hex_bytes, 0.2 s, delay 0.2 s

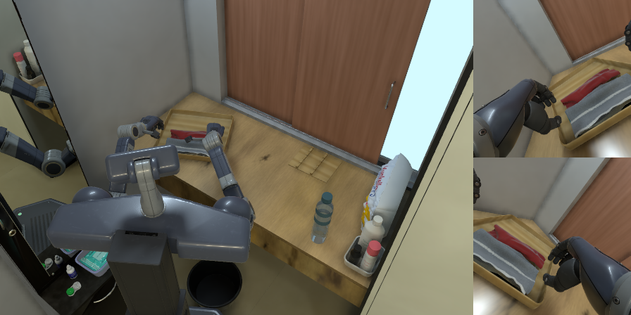R -131 1304 1392, -6 92 38, 5 -38 92, 29, tips 15 25 124, 21 69 125, 4 69 125, -12 70 122, -28 71 110. L -372 1300 1433, 20 92 33, -25 37 -89, 30, tips 15 -25 124, 21 -69 125, 4 -69 125, -13 -69 122, -27 -72 109. Base. Camera 2235, -1 72 70, 100 1 0

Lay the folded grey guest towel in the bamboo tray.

77282B7B97FD82F7596B27FF7498008008B28008008A580080089980080689F80087A8097B780B80D80B6A77FF8B780080074980080074E800806767807807762800800800800
